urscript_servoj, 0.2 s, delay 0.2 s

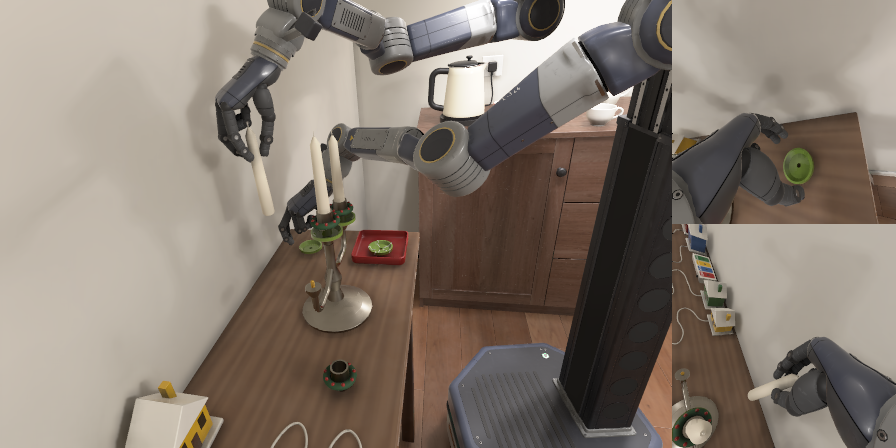R joints -9 86 -60 49 51 -75 25, 630 121 1104, 0 0 -100, 89 46 0, 11, tips 15 32 125, 24 58 125, 6 58 126, -10 41 61, -21 40 55. L joints -20 57 -59 39 9 -72 80, 600 -86 825, 0 0 -100, -95 -31 0, 72, tips 14 -4 124, 24 -90 126, 6 -91 126, -10 -40 66, -21 -39 59. Torso joints 618. Base. Camera 465 731 1288, 7 -88 -48, -99 -2 -11
servoj([-0.1565, 1.4995, -1.0540, 0.8596, 0.8865, -1.3116, 0.4327]) # right
rq_move(226) # right
set_thumb([0.015, 0.032, 0.125]) # right
set_index([0.024, 0.058, 0.125]) # right
set_middle([0.006, 0.058, 0.126]) # right
set_ring([-0.010, 0.041, 0.061]) # right
set_little([-0.021, 0.040, 0.055]) # right
servoj([-0.3498, 0.9913, -1.0327, 0.6867, 0.1621, -1.2526, 1.4044]) # left
rq_move(64) # left
set_thumb([0.014, -0.004, 0.124]) # left
set_index([0.024, -0.090, 0.126]) # left
set_middle([0.006, -0.091, 0.126]) # left
set_ring([-0.010, -0.040, 0.066]) # left
set_little([-0.021, -0.039, 0.059]) # left
set_torso([0.618])
set_base([0.000, 0.000, 0.0000])

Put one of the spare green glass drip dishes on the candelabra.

rq_move(255) # right
set_thumb([0.015, 0.036, 0.124]) # right
set_index([0.023, 0.056, 0.125]) # right
set_middle([0.006, 0.056, 0.125]) # right
servoj([-0.3895, 0.9789, -1.0243, 0.5946, 0.1597, -1.1815, 1.4202]) # left
set_thumb([0.015, -0.003, 0.124]) # left
set_index([0.024, -0.091, 0.126]) # left
set_ring([-0.010, -0.040, 0.065]) # left
set_base([0.000, 0.000, -0.0001])
